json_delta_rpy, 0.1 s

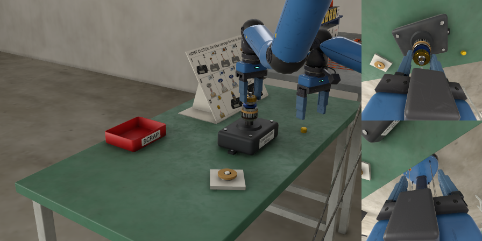R 361 -85 157, 0 1 -100, 1 -100 -1, 80. L 556 -1 167, -1 0 -100, -5 -100 0, 48. Base. Camera -533 915 650, 80 -47 -37, -51 -86 -1

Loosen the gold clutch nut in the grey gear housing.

{"left": {"position": {"x": 0.0, "y": 0.0, "z": 0.3}, "rotation": {"roll": 0.0, "pitch": 0.0, "yaw": -12.0}}}
